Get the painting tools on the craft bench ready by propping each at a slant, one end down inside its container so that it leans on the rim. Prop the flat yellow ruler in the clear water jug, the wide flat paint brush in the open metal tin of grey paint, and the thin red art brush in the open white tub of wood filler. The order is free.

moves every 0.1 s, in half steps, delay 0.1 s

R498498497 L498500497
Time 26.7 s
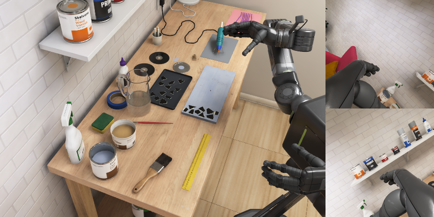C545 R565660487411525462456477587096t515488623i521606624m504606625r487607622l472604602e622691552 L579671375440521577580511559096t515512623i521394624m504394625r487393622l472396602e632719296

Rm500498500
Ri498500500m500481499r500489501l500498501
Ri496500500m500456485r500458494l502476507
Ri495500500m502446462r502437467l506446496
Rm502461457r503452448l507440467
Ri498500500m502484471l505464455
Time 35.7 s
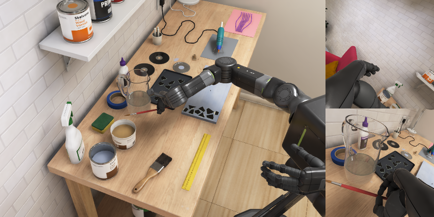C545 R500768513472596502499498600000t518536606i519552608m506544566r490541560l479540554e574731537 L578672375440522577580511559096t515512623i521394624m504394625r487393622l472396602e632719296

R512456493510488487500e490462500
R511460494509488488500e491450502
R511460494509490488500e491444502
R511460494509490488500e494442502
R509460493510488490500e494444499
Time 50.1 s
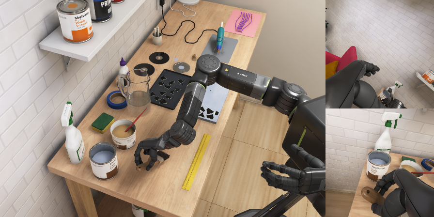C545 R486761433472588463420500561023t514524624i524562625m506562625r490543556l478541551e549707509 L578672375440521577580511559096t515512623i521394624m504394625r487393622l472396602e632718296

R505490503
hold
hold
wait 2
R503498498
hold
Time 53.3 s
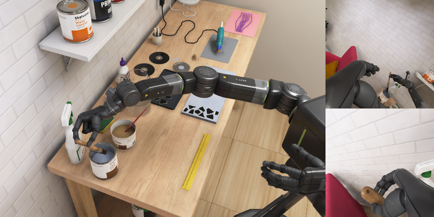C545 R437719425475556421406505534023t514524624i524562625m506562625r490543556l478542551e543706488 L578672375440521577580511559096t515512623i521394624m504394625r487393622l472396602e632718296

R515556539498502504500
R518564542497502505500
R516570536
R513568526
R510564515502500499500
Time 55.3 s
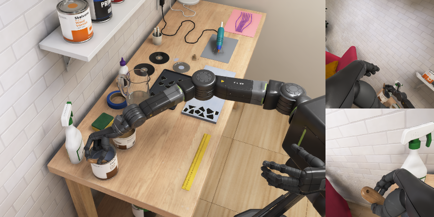C545 R439755433474566430407502536024t514524624i523562626m506562625r490543556l478542551e544718495 L579672375440521577580511559096t515512623i521394624m504394625r487393622l472396602e632718296

hold
Ri498484494
Rt502515497i499492498m500494498
R503504498t499500500i500500501m501500500
Rt500499500i500501500m500501500
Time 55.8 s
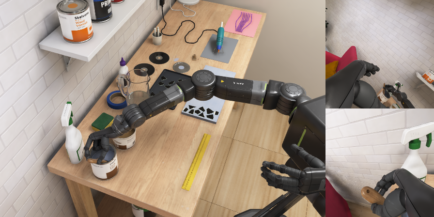C545 R439755433474566430407502536024t515523625i524563625m506562625r490543556l478542551e544718495 L578672375440521577580511559096t515512623i521394624m504394625r487393622l472396602e632718296

Rt500499500i500501500m500502500
Rt500499500i500502500m499502500
Rt500498500i500502500m500503500
Rt500493500i500510500m500510500r500498504l501498502
Rt500489500i500515500m500515500r500499503l500499503
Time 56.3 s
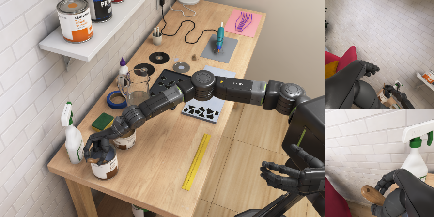C545 R439756433474567430407502536031t514520625i524566626m506566625r490543556l478542551e544718495 L578672374440521577580511559096t515512623i521394624m504394625r487393622l472396602e632718296

Rt501490500i500514500m500514500r500498507l501498505
Rt501496500r500500504l500499504
Rr500500504l500500502
Rr500500502l500500502
Rr500500502
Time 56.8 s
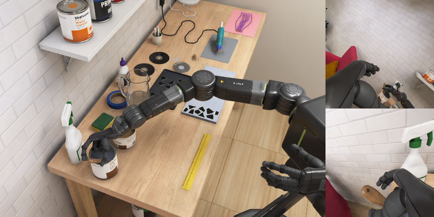C545 R439756433474567430407502536056t515511625i524582626m506582625r490541563l478540556e544718495 L578672375440521577580511559096t515512623i521394624m504394625r487393622l472396602e632718296

hold
R508484514r500499501l501500501
R517462538r500499501l501500501
R521446555r500499501
R522444557l500499501
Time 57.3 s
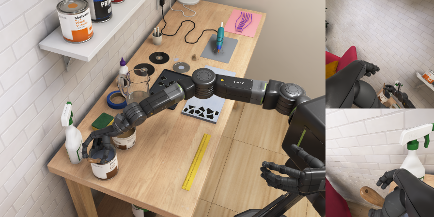C545 R442750439474567430407502537056t515511625i524582626m506582625r490540566l479540559e546715502 L578672374440521577580511559096t515512623i521394624m504394625r487393622l472396602e632718296

R518458542
Rl500500501
R504494502
hold
hold
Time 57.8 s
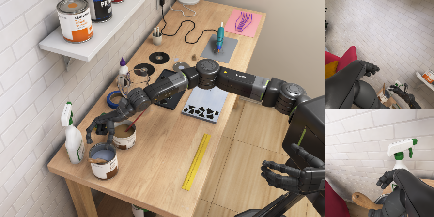C545 R444745444474567430407502536056t515511625i524582626m506582625r490540566l479539560e548713507 L578672375440521577580511559096t515512623i521394624m504394625r487393622l472396602e632718296

hold
hold
R503494500
R503494500
hold
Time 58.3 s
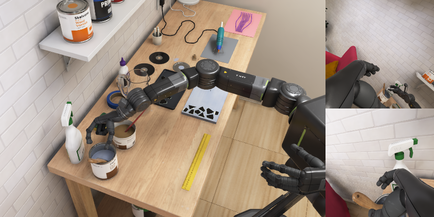C545 R444745444474567430407502536056t515511625i524582626m506582625r490540566l479539560e548713507 L578672375440521577580511559096t515512623i521394624m504394625r487393622l472396602e632718296

hold
hold
Rt500498500i499504500m500496498
Rt500491501i497512501m499482489
Rt500483500i495515500m499468472
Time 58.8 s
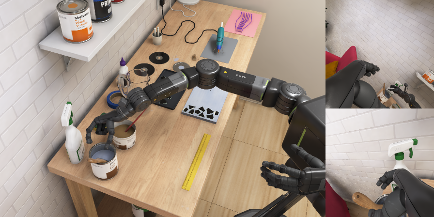C545 R444745444474567430407502536057t515510625i523585626m506578624r490540566l479539560e548713507 L578672375440521577580511559096t515512623i521394624m504394625r487393622l472396602e632718296

Rt500481498i494518497m500469459
Rt500486497i495512497m501484466
Rt500493498i498507498m501495484
Ri498502500m501498493
Ri499500500m500499495
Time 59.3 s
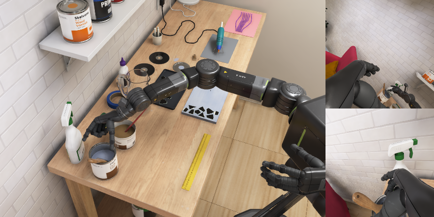C545 R444745444474567430407502536072t515488623i516606624m506544579r490540566l479539560e548713507 L578672375440521577580511559096t515512623i521394624m504394625r487393622l472396602e632718296

Rm500500496
hold
Rt500502501i500499500
R520500497502500499500t500512502i500494501
R543504494506500498500t500516501i500490501
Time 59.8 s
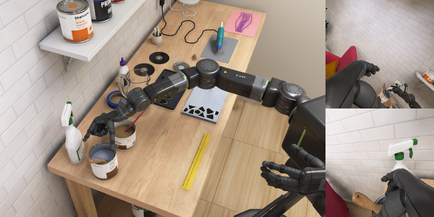C545 R444745444474567430407502536068t515489623i515600625m506543574r490540566l479539560e549713508 L578672375440521577580511559096t515512623i521394624m504394625r487393622l472396602e632718296

R571508490512500496500t500513498i500492499
R593512488516500495500t500509493
R604516484516500495500t500510487i500499497
R609520483518500494500t501510485i500495489
R609522483518498494500t500504491i500489482
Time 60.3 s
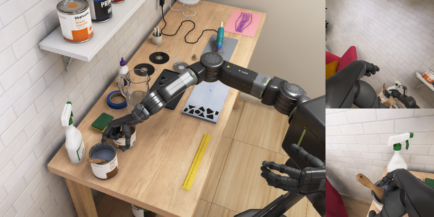C545 R464749442476575438407501537040t516512615i515589625m506543574r490540566l479539560e555711519 L579672375440521577580511559096t515512623i521394624m504394625r487393622l472396602e632718296

R607522484518498494500t499501497i500492490
R607526484517500492500t500507497i500498503m500500499r500500499l500500499
R606528483517500492500t500502498i500501499m500501500r499500500e507490509
R604532484519500492500t500502500i500497496m500500499r499500500e504492505
R604534484519500492500t500506500i501490493m500500497r500501498l501500498
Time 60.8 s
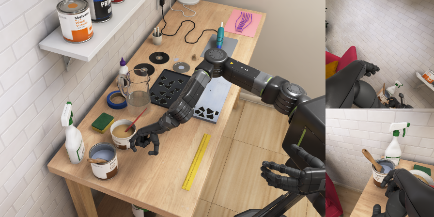C545 R490756438481584450407501538029t516518607i515579612m506544574r490540566l478539559e558710523 L578672375440521577580511559096t515512623i521394624m504394625r487393622l472396602e632718296

R604540484519500492500t500499500i500499497m500500501r501500501l501500501
R599544483518500494500
R596552483517500492500m500500502r500500501l500500501
R592558484518500491500
R584566487519500492500
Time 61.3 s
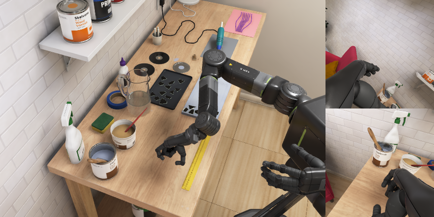C545 R515767434485592463408500538029t516517607i516577608m506544574r490540566l479539560e555713519 L579672375440521577580511559096t515512623i521394624m504394625r487393622l472396602e632718296

R577576488518500494500e471520454
R561574490515500493500
R539560492512500496500
R520538497508500497500
hold
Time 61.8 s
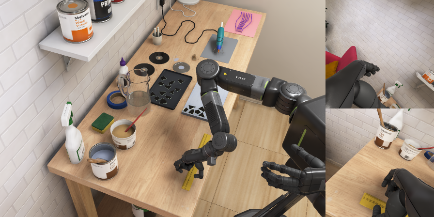C545 R530785432490596476408500539029t516517607i516577608m506544574r490540566l479539560e550719509 L578672374440521577580511559096t515512623i521394624m504394625r487393622l472396602e632718296

R503502500
hold
hold
hold
hold
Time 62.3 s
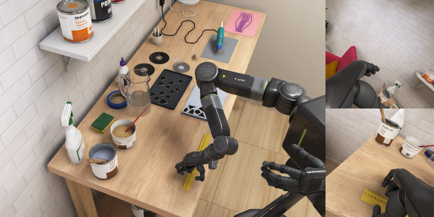C545 R531785432490597476408500538029t516517607i516577608m506544574r490540566l479539560e550719509 L579672374440521577580511559096t515512623i521394624m504394625r487393622l472396602e632718296

R500500500
R497500500
hold
hold
R503500500
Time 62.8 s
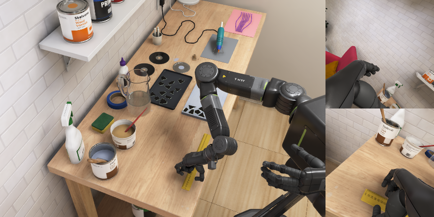C545 R530786432490597476408500538029t516517607i516577608m506544574r490540566l479539560e550719509 L579672374440521577580511559096t515512623i521394624m504394625r487393622l472396602e632718296

R503514500
R502530503
R502538503
R501534502
R503528500
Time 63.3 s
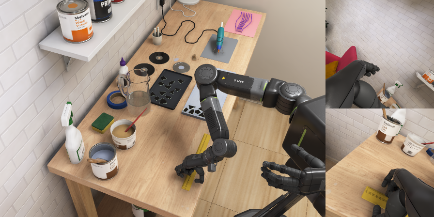C545 R531792432490597476408500538029t516517607i516577608m506544574r490540566l479539560e549722508 L579672374440521577580511559096t515512623i521394624m504394625r487393622l472396602e632718296

R500520500
R501510502
R501506502t501504500i500497500
Rt501506500i501495500
Ri501495500
